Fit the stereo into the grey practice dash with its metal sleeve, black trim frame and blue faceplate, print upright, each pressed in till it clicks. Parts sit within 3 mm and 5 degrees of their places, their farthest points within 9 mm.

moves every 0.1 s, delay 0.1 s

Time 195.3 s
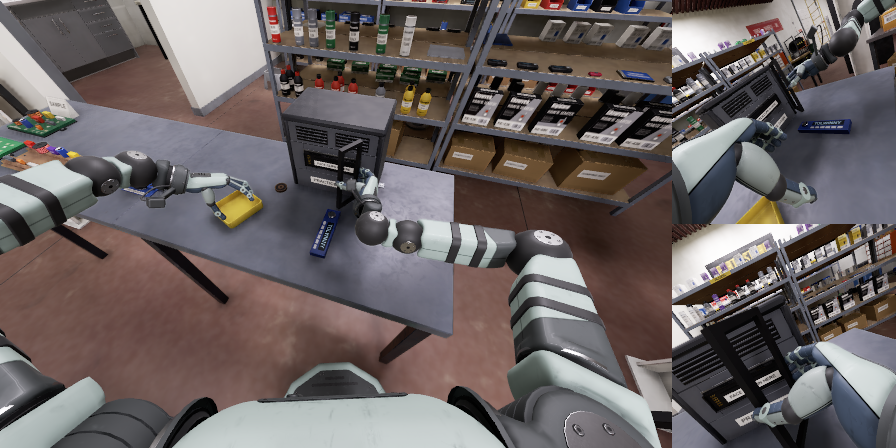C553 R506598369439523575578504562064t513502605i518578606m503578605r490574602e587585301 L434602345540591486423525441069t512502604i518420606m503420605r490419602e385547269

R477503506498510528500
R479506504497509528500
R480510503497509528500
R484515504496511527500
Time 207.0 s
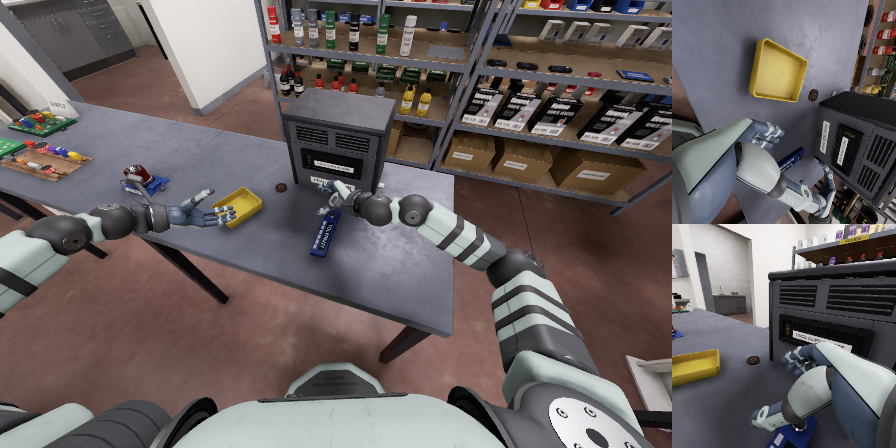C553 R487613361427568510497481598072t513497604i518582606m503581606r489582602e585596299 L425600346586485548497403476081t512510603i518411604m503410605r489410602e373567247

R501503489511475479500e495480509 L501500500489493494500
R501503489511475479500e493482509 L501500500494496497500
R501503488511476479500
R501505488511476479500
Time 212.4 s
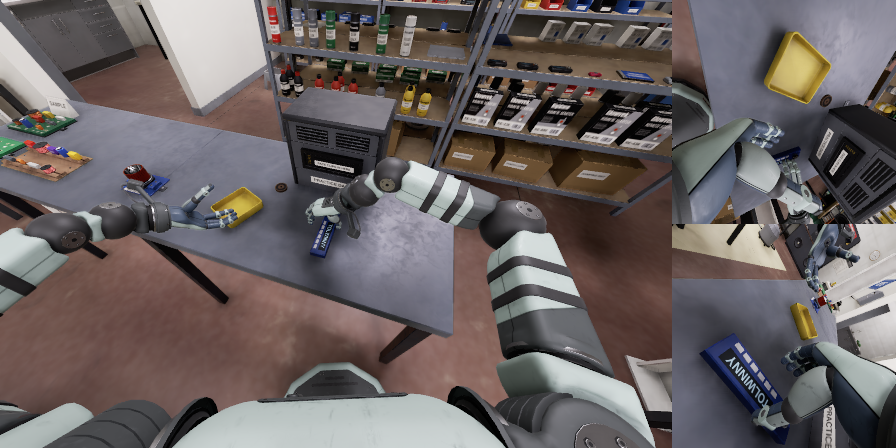C553 R491627351502599516404497527066t512501605i518579606m503579606r489579602e573574309 L425600347579487560489401492081t512510603i518411604m503410605r489410602e373566247

R501519500i500497500m500497500
R501514499t500504500i500499500m500499500
R501508498t501514499i500494500m500497499
Rt500501500i500499500m500499500 L501499499
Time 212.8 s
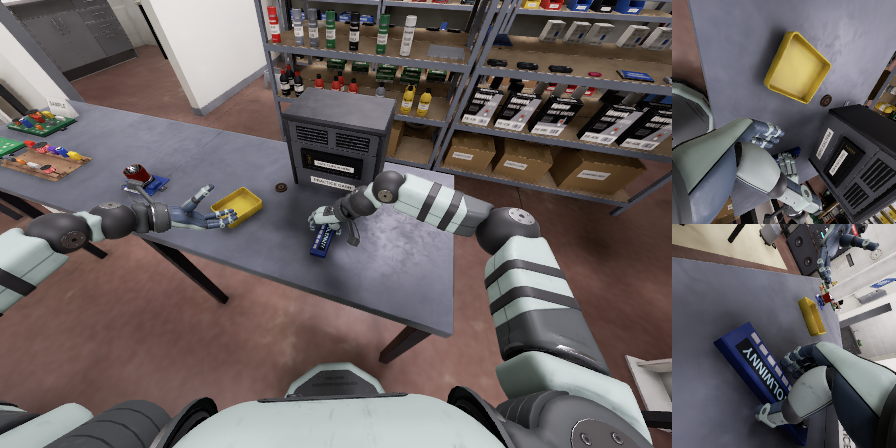C553 R491635351502599516404498527058t513505605i518576606m503576606r489575602e573578308 L425600347579487560489401492081t512510603i518411604m503410605r489410602e373566247

R501499499t500496500i500499500
hold
hold
Rt500499500
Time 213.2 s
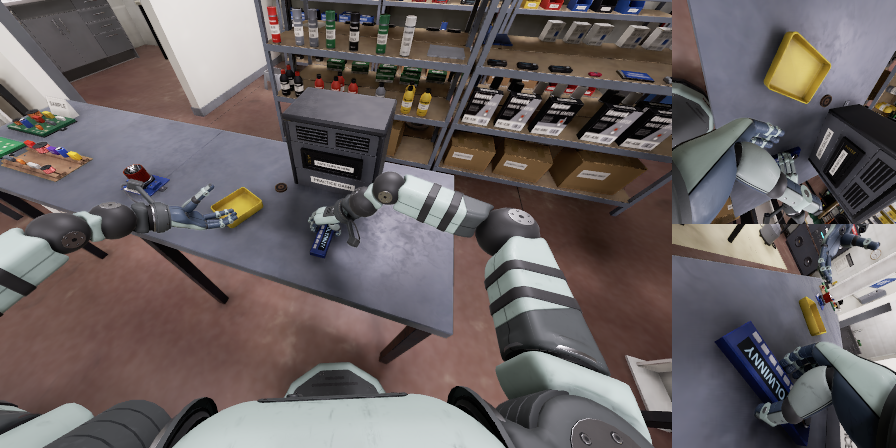C553 R491635351502599516404497527058t513504604i518574606m503575606r489575602e573578308 L425600347579487560489401492081t512510603i518411604m503410605r489410602e373566247

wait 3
Rt500503500i500499500m500497500r500497500
Rt500506500i500496500m500494500r500494500
Rt500509500i500492500m500491500r500491500
Rt500510500i500490500
Rt500504500i500496500m500495500r500495500
Rt500499500m500499500r500495500
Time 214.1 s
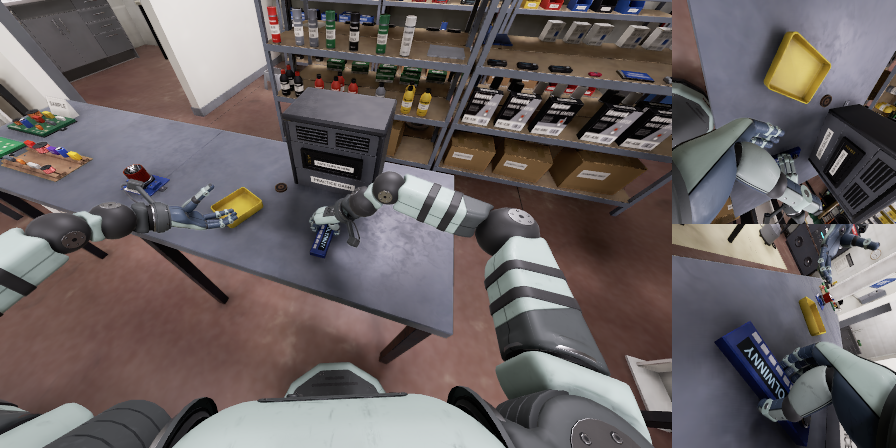C553 R491635351502599516404497527043t513512605i518567606m504567606r489567602e573578308 L425600347579487560489401492081t512510603i518411604m503410605r489410602e373566247

Rt501511499i500494499m500496499r500495500
Rt502527494i499485497m500493498r500496499
Rt503539487i499479495m500489497r500495499
Rt503537487i499479495
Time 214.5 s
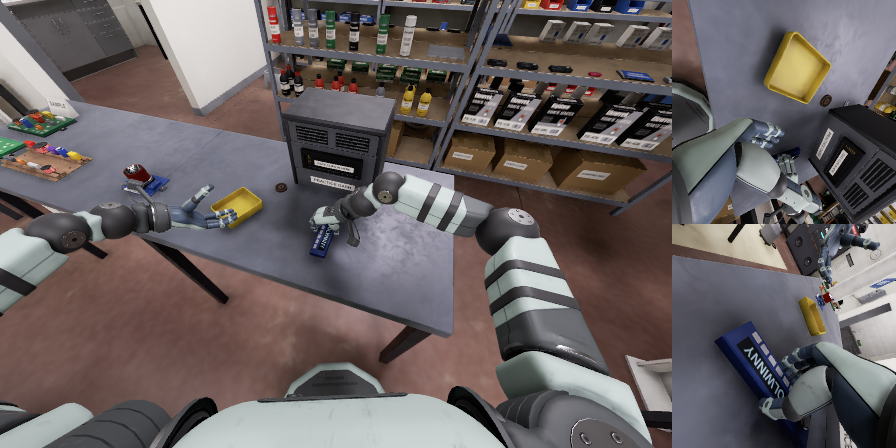C553 R491635351502599516404497527040t513513605i518565605m503566605r489564602e573578308 L425600347579487560489401492081t512510603i518411604m503410605r489410602e373566247

Rt503537487i500477494m500487497
Rt502534489i500478495r501495499
Rt501530491i500481496m501489498r501496499
Rt500525493i500485497m501491498
Rt499518496i500488498m501493498r500498500
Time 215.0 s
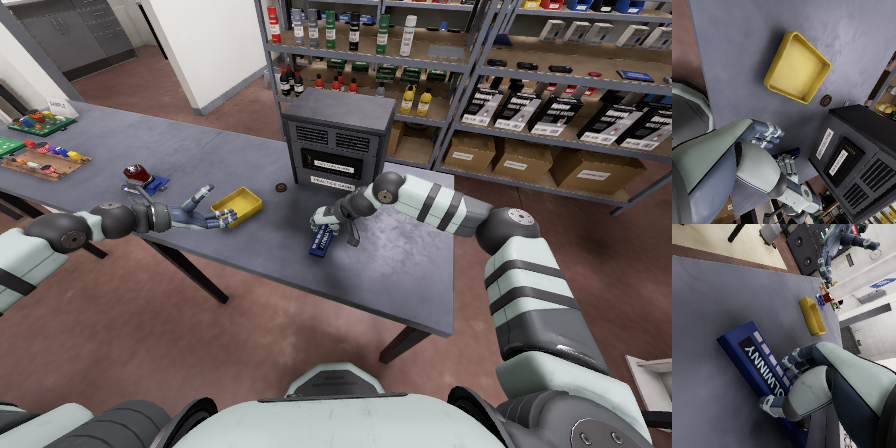C553 R491635351502599516404497527039t514514605i518565605m503565606r489563602e573578308 L425600347579487560489401492081t512510603i518411604m503410605r489410602e373566247

Rt499513498i500491499m500495499r500499500
Rt498512498i500493499m500496499
Rt499513498i500492499
Rt499519496i500490498m500494498
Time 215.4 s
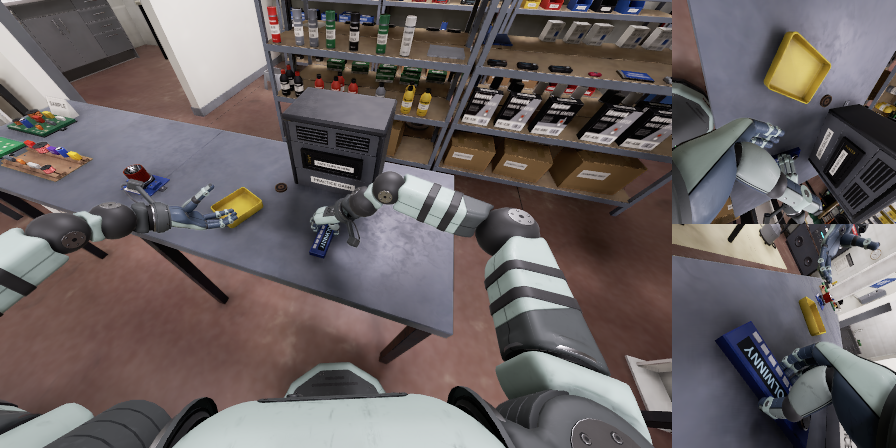C553 R491635351502599516404497527040t513512605i518565605m503565606r489563602e573578308 L425600347579487560489401492081t512510603i518411604m503410605r489410602e373566247

Rt501526493i499485497m500492498r500497500
Rt502530492i499483497m500491498
Rt502531491i499483496m500490498r500496499
hold
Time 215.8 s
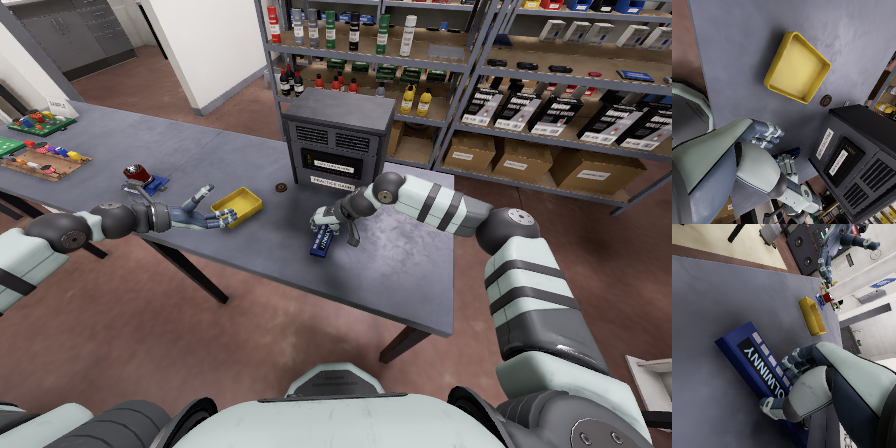C553 R491635351502599516404497527039t513513604i517565605m503565605r489563602e573578308 L425600347579487560489401492081t512510603i518411604m503410605r489410602e373566247

Rt501528492
Rt501526494i500485497m501492498r501497500
Rt501523495i500487498r501498500
Rt500521496i500488498m500493498
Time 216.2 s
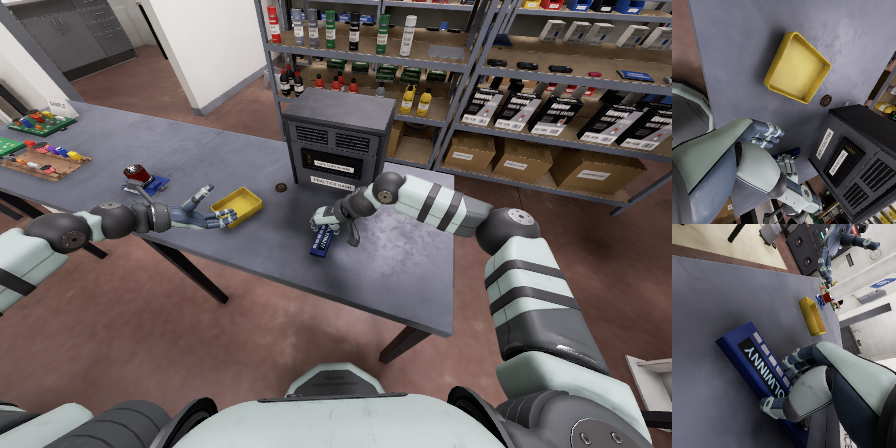C553 R491635351502599516404497527039t512513605i517565605m503565606r489563602e573578308 L425600347579487560489401492081t512510603i518411604m503410605r489410602e373566247

Rt500518496i500490498m500494498
Rt500517497r500498500
hold
Rt501523495i500488498m500493499
Rt502528493i500485497m500492498r500497499
